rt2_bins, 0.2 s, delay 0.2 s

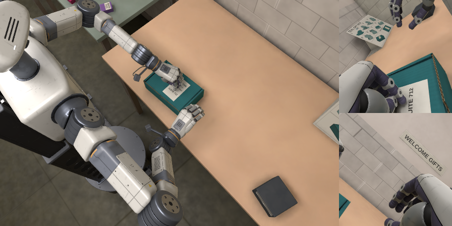R 433 -336 952, 79 3 -61, 60 15 78, 17, tips 15 31 124, 21 63 125, 4 63 126, -13 63 121, -28 65 110. L 472 -168 890, 13 -29 -95, -37 87 -32, 0, tips 13 -55 114, 23 -44 123, 3 -49 125, -13 -51 122, -27 -53 109. Camera 140 -618 1933, 20 33 -92, 75 -66 -7

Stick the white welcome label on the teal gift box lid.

0 128 128 128 128 128 128 208 128 128 128 128 128 128 128 128 128 128 128 128 128 128 128 126 127 134 128 128 128 255 128 128 128 128 128 128 128 128 128 128 128 128 128 128 128
